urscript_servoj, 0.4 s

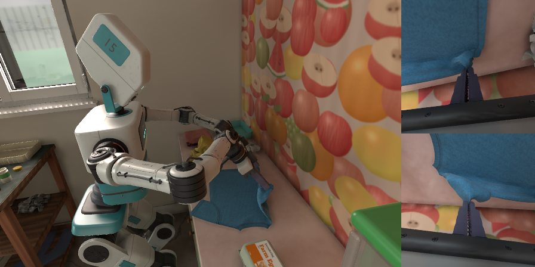R joints 99 42 -101 106 -121 73 -101, 596 -200 112, 59 -8 -81, 14 99 0, 3. L joints 75 17 -79 83 44 -74 59, 642 28 57, 59 -8 -80, 14 99 0, 3. Torso joints 219. Base. Camera 279 -899 701, 10 90 -43, 99 -15 -8
servoj([1.7217, 0.7354, -1.7708, 1.8499, -2.1158, 1.2747, -1.7683]) # right
rq_move(249) # right
servoj([1.3021, 0.2909, -1.3791, 1.4468, 0.7633, -1.2976, 1.0308]) # left
rq_move(249) # left
set_torso([0.219])
set_base([0.000, 0.000, 0.0000])

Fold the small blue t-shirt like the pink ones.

servoj([1.7232, 0.7390, -1.7710, 1.8652, -2.1180, 1.2828, -1.7589]) # right
rq_move(251) # right
servoj([1.2981, 0.2953, -1.3795, 1.4571, 0.7576, -1.2977, 1.0390]) # left
rq_move(252) # left
set_base([0.000, 0.000, -0.0003])
